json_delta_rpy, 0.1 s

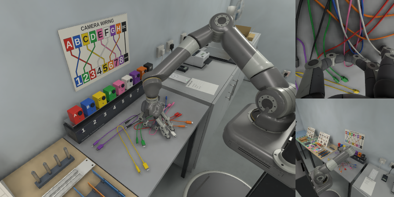R 483 257 857, -8 4 -100, -92 -38 6, 0, tips 0 -12 158, 30 109 169, 0 6 161, -30 106 171. Base. Camera 1 725 1558, 59 -54 -60, -67 -75 1

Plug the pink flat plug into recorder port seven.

{"arm": {"position": {"x": -1.2, "y": 4.2, "z": 2.8}, "ring": {"ring_x": 0.0, "ring_y": -1.4, "ring_z": 0.3}}}
